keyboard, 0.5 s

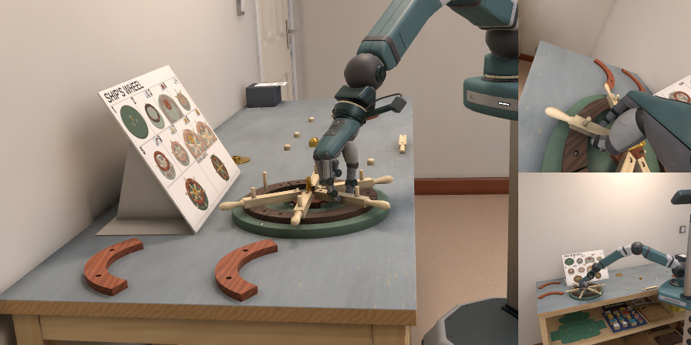R 124 371 1227, 10 99 -11, -82 1 -57, 9, tips 16 29 125, 16 60 126, 7 45 63. Base. Camera 417, -2 25 97, 100 7 0

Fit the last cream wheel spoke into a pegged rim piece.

> z10 thumb 0 -5 0 index 0 9 0 middle -1 0 7
